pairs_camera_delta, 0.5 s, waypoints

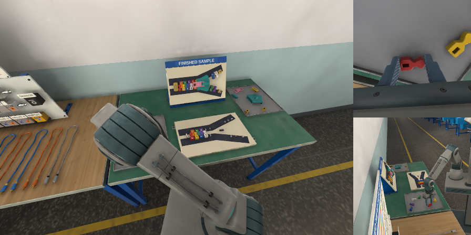R -280 158 710, 1 67 75, 60 59 -54, 43. Base. Head 12 49. Camera 669, 0 -66 -75

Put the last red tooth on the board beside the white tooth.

position x=+92 y=-44 z=-19 rotation rx=+0.4 ry=+3.2 rz=+3.8 grip=-10 | base forward=+0 left=+0 turn_left=+0.0
